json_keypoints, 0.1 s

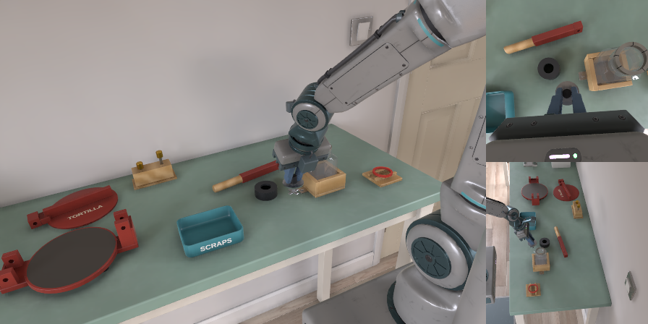R 392 106 82, 43 -4 -90, -7 -100 1, 17. Camera -192 439 494, 83 -30 -48, -38 -92 -8
{"arm": {"points": [340.3, 110.3, 189.7, 393.6, 124.0, 81.5, 390.9, 87.5, 81.7]}}

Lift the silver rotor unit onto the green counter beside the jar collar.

{"arm": {"points": [338.7, 109.4, 163.4, 391.5, 121.9, 55.4, 390.5, 93.8, 55.4]}}
